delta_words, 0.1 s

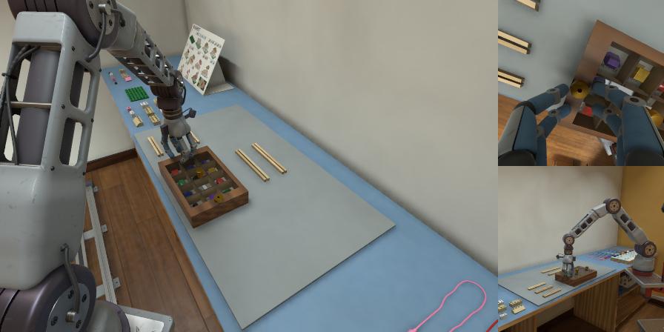R -235 562 750, 0 100 -1, 83 0 -55, 35, tips 18 -25 146, 18 26 147, -18 25 146, -18 -24 146. Base. Camera 1402, 0 63 77, 100 0 0

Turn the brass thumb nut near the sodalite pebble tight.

R right 9 up 1 near 3 ccw 29 open 1i500501500m500500500r500500500 B500500500
